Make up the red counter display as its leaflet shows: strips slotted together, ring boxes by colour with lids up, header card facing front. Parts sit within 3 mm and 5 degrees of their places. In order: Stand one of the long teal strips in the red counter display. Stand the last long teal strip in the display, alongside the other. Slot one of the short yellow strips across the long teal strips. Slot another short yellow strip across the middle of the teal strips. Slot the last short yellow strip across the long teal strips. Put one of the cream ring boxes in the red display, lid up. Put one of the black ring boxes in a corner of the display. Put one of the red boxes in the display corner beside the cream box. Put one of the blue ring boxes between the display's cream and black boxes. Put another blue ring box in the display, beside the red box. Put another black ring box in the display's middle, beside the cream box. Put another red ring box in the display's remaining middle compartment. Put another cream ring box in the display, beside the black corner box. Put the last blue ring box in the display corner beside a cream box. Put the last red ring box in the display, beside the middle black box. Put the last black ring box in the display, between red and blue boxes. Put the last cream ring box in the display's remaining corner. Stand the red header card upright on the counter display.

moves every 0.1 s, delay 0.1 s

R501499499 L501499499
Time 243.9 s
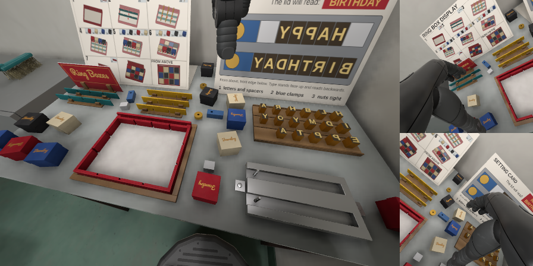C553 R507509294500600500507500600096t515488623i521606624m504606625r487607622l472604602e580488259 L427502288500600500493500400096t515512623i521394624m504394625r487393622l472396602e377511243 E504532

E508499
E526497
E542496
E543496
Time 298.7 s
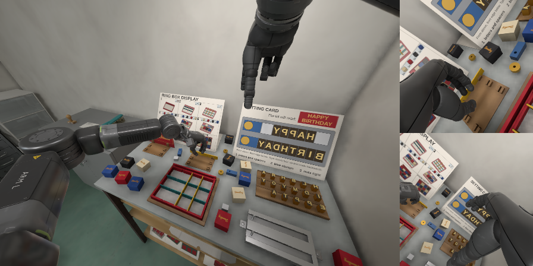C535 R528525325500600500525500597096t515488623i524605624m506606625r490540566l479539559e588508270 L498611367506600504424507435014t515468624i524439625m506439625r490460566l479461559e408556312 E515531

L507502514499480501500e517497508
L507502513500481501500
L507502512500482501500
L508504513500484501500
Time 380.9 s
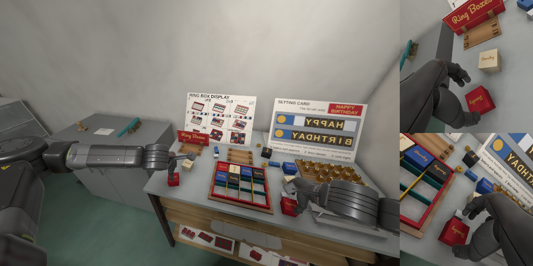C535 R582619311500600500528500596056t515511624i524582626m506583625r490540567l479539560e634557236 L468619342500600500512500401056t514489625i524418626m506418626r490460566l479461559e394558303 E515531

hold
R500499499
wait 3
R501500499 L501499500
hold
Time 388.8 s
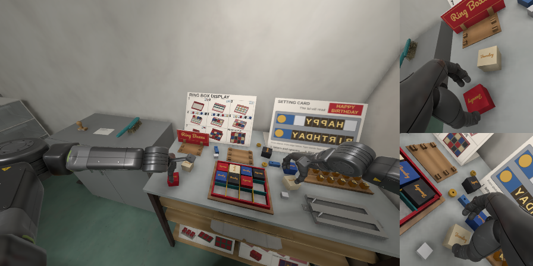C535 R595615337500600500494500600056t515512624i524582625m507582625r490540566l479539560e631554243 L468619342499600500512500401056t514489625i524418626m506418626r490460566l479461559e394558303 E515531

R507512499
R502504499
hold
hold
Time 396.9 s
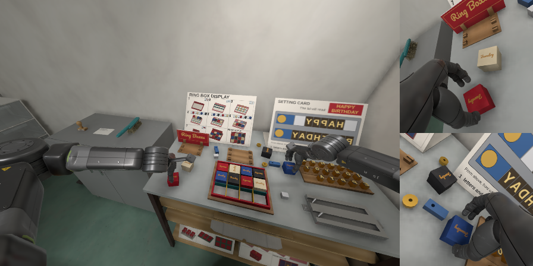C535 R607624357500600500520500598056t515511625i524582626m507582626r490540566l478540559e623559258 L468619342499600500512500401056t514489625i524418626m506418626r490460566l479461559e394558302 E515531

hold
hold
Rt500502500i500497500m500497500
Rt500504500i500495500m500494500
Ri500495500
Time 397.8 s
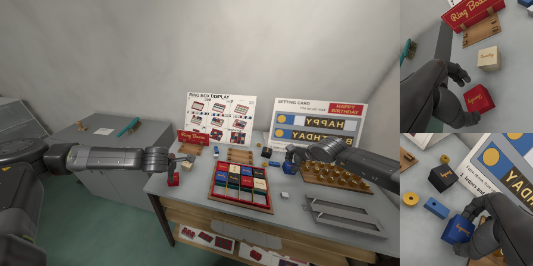C535 R607625357500600500520500598045t515514625i524575626m507574626r490540566l478540559e623559259 L468619342499600500512500401056t514489625i524418626m506418626r490460566l479461559e394558302 E515531

Rt500507499i500499500m499497499r500500499l501500499
R499497499t501511499i500498499m500495498r500500497l501500497
R499485499i499497499
R499471499t501510499i499495499m500494499r500500497
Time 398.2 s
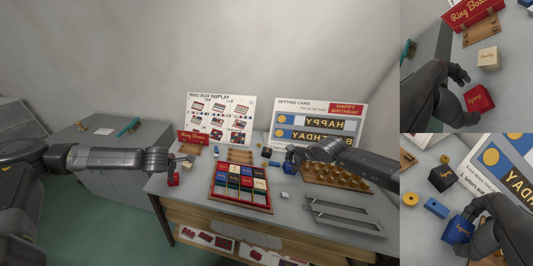C535 R607624357500600500520500598044t515515624i524574625m506574625r490540564l479540557e623559258 L468619342499600500512500401056t514489625i524418626m506418626r490460566l479461559e394558302 E515531

R494457495r500500497l501500498e503478495
R485453488l501501498
R472461478t500510499r500500497l500501498
R461476469500501500500
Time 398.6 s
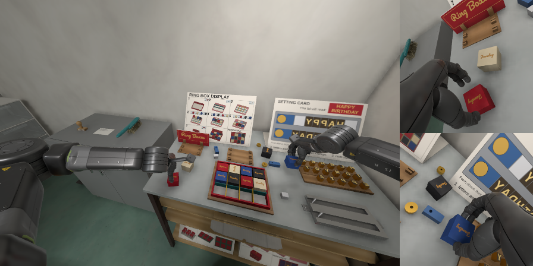C535 R604608354501600500520499598044t515515624i523574625m506573626r490540561l479540555e625551255 L468619342499600500512500401056t514489625i524418626m506418626r490460566l479461559e394558302 E515531

R454487465r500501497l500500498
R453493464499502500500
R452497464r500501498l500501498
R452500463499502501500
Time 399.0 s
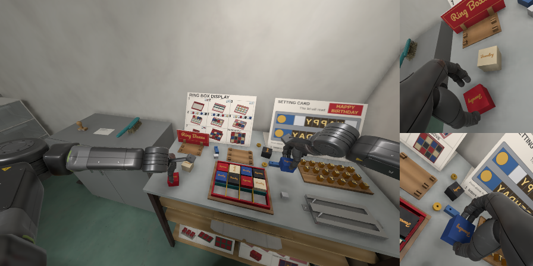C535 R588603343501600501522499598044t515515624i523574625m506573626r490541558l479540553e627548252 L468619342499600500512500401056t514489625i524418626m506418626r490460566l479461559e394558303 E515531

R452503463r500501498l500501499
R453506464500501500500
R458510468500501500500e492499514
R466514474
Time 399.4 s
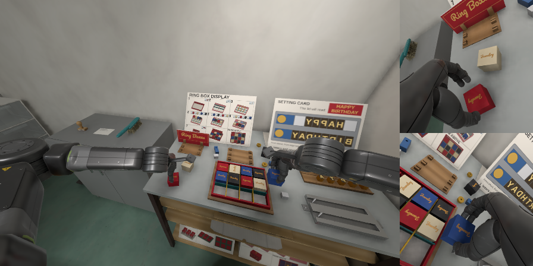C535 R569605328500600500524499597044t515515624i523574625m506573626r490542556l478542551e626548255 L468619342499600500512500401056t514489625i524418626m506418626r490460566l479461559e394558303 E515531

R477518482
R487520489
R495514495
R499505498
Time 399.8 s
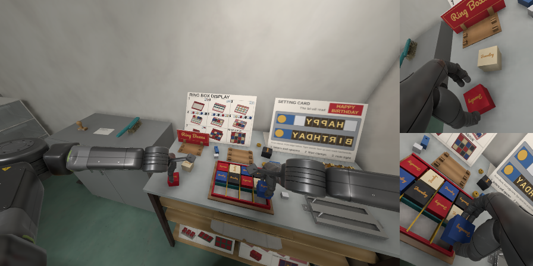C535 R559611320500600500525499597044t515515624i523574625m506573626r490542556l478542551e623550259 L468619342499600500512500401056t514489625i524418626m506418626r490460566l479461559e395558303 E515531

hold
hold
R501504497505501504500
R503509495511501507500
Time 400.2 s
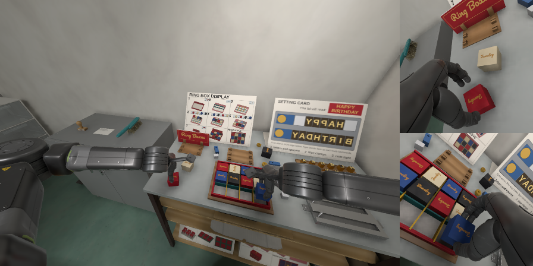C535 R558613320500600501525499597044t515515624i523574625m506573626r490542556l478542551e623552259 L468619342499600500512500401056t514489625i524418626m506418626r490460566l479461559e394558303 E515531

R504511493513500508500
R504509493512500507500
R503507493
R502506495500500500500
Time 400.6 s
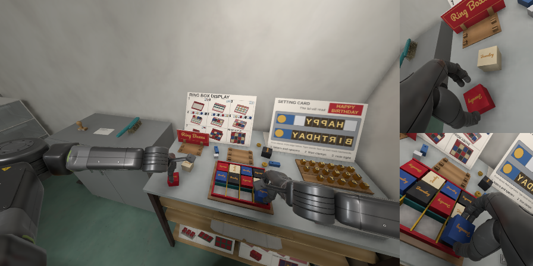C535 R559617319491598515526488596044t515515624i523574625m506573626r490542556l478542551e627557252 L468619342499600500512500401056t514489625i524418626m506418626r490460566l479461559e394558303 E515531

R499505500493500496500
R497506504489500494500
R495505505488500493500
R496504504490500494500t500507500i500497500m500495499r500501500
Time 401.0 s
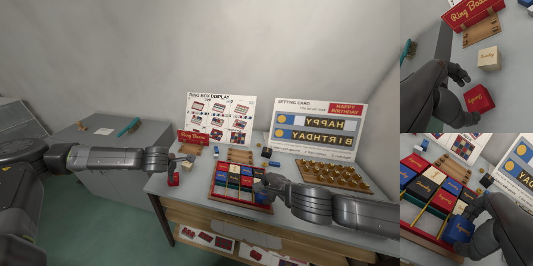C535 R559619319494599510526492596043t515516624i523574625m506574626r490542556l478542551e626557255 L468619342499600500512500401056t514489625i524418626m506418626r490460566l479461559e394558303 E515531

R498501502494500496500t500502500i500499500m500498500
Rt500499500i500501500m500501500r500499500
Ri500501500m500502500r500499500
R500498499500500500500t500499500i500502500m500502500
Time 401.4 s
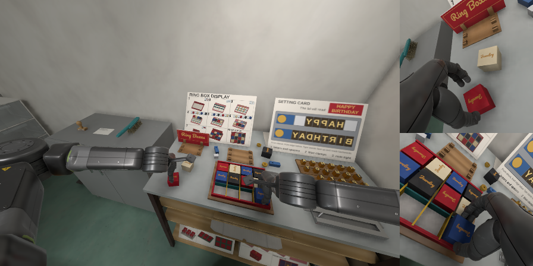C535 R559621319500600500525500597045t514514625i524575626m506575626r490542556l478542551e622555260 L468619342499600500512500401056t514489625i524418626m506418626r490460566l479461559e394558302 E515531

Rt500498500i500503500m500502500
R500499500t500496500i500504500m500504500
Rt500497500i500504500m500505500r500500502l500499501
Rt501500500r500500504
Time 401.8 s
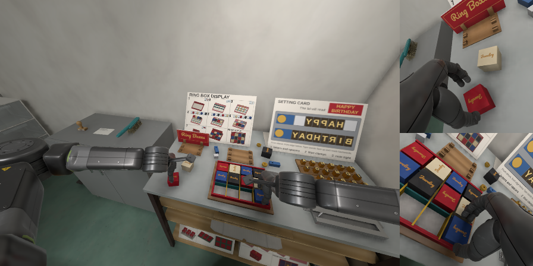C535 R559621320500600500525500597053t514512625i524579626m507579626r490542556l478542551e622555261 L468619342499600500512500401056t514489625i524418626m506418626r490460566l479461559e394558303 E515531

Rr500499503l501498505
R500497500m500500499r500499506l500499504
R503487504l500499503
R507477512t500499500i500502500m500501500r500500504l500500502
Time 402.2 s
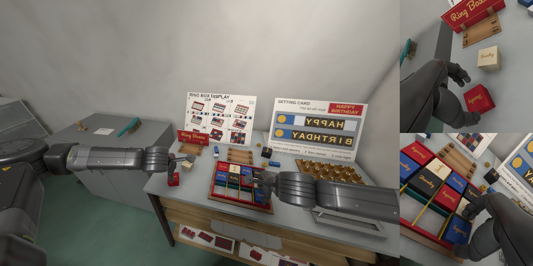C535 R559620320500600500525500597054t515512625i524581626m507581625r491540562l478540556e622555260 L468619342499600500512500401056t514489625i524418626m506418626r490460566l479461559e394558303 E515531

R515474527500502500500m500501500
R521479541500504500500i500501500r500500502l501500502e496487505
R525485549500506500500e491490511
R526490551500507500500l500500502
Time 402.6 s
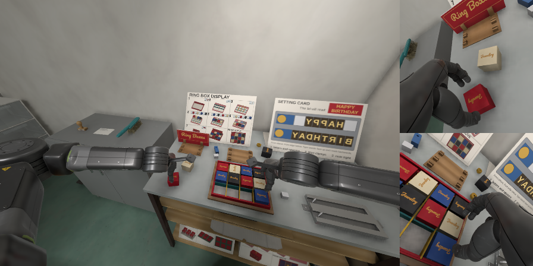C535 R564612330500600500528500596056t515511625i524582626m507582625r491540565l479539558e622551261 L468619342499600500512500401056t514489625i524418626m506418626r490460566l479461559e394558303 E515531

R527494551500507500500
R527497551501506500500
R527499551501506500500
R527501551501507500500
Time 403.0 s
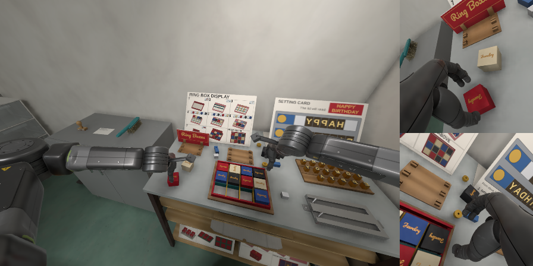C535 R574609351500600499536501593056t515511625i524582626m507582625r491540566l478539559e616550267 L468619342499600500512500401056t514489625i524418626m506418626r490460566l479461559e394558302 E515531

R526503550501508499500
R525506549501508499500
R522510543
R519513536501503500500
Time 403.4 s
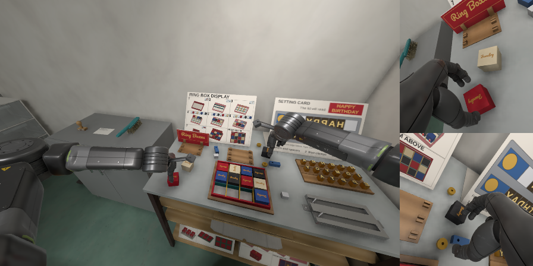C535 R585611372500600499546501589056t515511625i524582626m507582625r491540566l478539559e605553277 L468619342499600500512500401056t514489625i524418626m506418626r490460566l479461559e394557302 E515531

R514517524
R508519514
R504513506
R501506501501500499500
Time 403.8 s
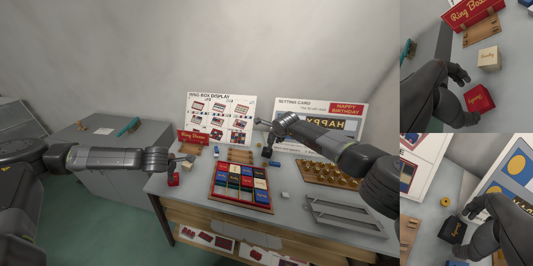C535 R590617383499600499548502588056t515511625i524582626m507582625r491540566l478539559e595558284 L468619342499600500512500401056t514489625i524418626m506418626r490460566l479461559e394557302 E515531

hold
hold
R501499499
hold
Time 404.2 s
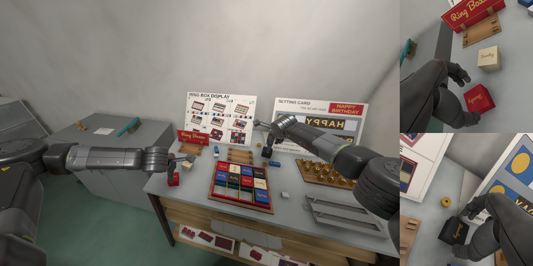C535 R591619384500600499548500588056t515511625i524582626m507582625r491540566l478539559e594560285 L468619342500600500512500401056t514489625i524418626m506418626r490460566l479461559e394557302 E515531

hold
L500505499
L500511499500501499500
L500514499
L500512500
